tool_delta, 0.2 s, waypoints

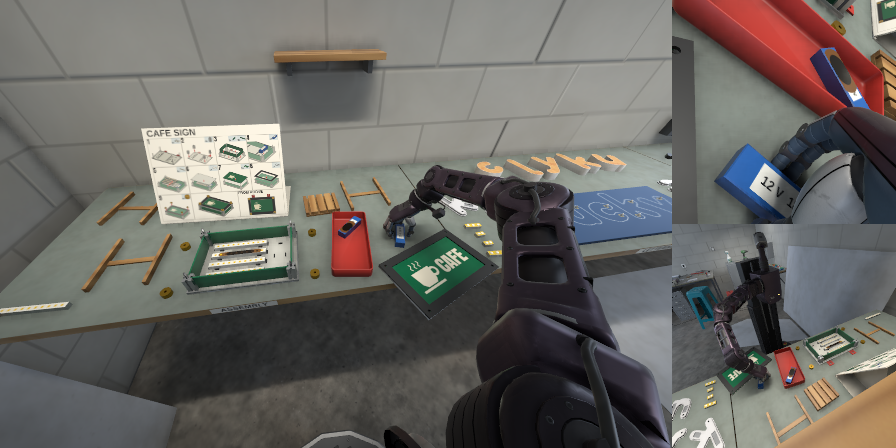R 197 510 517, 17 98 -3, -97 17 18, 37, tips 13 15 104, 20 64 105, 6 64 105, -8 33 56, -18 33 50. Base. Head -28 42. Camera 1350, 0 67 74, 100 0 0

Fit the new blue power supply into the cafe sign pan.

R500499501500500500491t500505500i500495500m500496500r500500499l500500500 B500500500
